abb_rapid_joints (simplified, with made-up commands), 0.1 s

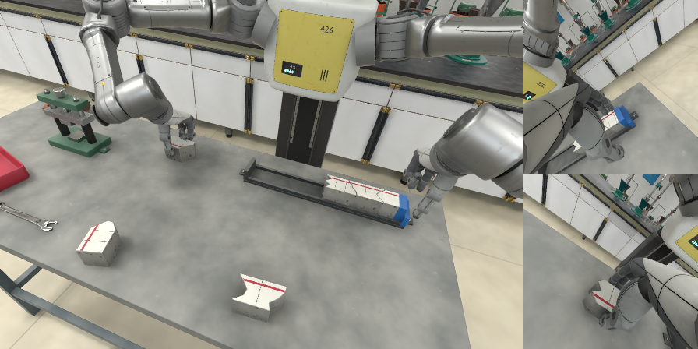R joints 75 67 -89 98 -63 94 44, 451 -279 38, 0 0 -100, -100 4 0, 48, tips 13 18 134, 26 82 136, 6 82 136, -11 44 72. L joints 95 71 -107 87 -53 101 27, 503 346 134, 0 0 -100, 100 3 0, 69, tips 12 -8 134, 25 -94 135, 7 -94 135, -11 -44 71. Torso joints 623. Base. Camera 1003 157 520, -72 -22 -65, -35 93 7
T_ROB_R: MoveAbsJ [74.8,66.8,-88.9,98.0,-62.6,94.1,44.1], v10, fine, tool0;
T_ROB_R: g_MoveTo 48.0;
T_ROB_R: Set_thumb [13.2,18.0,134.1];
T_ROB_R: Set_index [25.5,82.4,135.8];
T_ROB_R: Set_middle [6.3,82.1,135.6];
T_ROB_R: Set_ring [-10.8,43.5,71.8];
T_ROB_L: MoveAbsJ [95.3,71.4,-107.4,87.1,-53.2,101.2,27.3], v10, fine, tool0;
T_ROB_L: g_MoveTo 69.5;
T_ROB_L: Set_thumb [11.6,-8.2,133.9];
T_ROB_L: Set_index [25.2,-93.8,135.3];
T_ROB_L: Set_middle [7.3,-93.9,135.2];
T_ROB_L: Set_ring [-10.7,-43.5,71.0];
Set_torso [622.9];
Set_base [0.0,0.0,0.0];

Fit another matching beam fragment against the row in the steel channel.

T_ROB_R: g_MoveTo 43.8;
T_ROB_R: Set_thumb [13.7,23.0,133.0];
T_ROB_R: Set_index [25.5,77.5,135.8];
T_ROB_R: Set_middle [7.3,80.3,135.4];
T_ROB_R: Set_ring [-11.3,43.0,71.1];
T_ROB_L: g_MoveTo 69.4;
T_ROB_L: Set_thumb [11.5,-8.5,133.9];
T_ROB_L: Set_index [25.2,-94.0,135.3];
T_ROB_L: Set_middle [7.2,-94.0,135.3];
T_ROB_L: Set_ring [-10.7,-43.7,70.7];
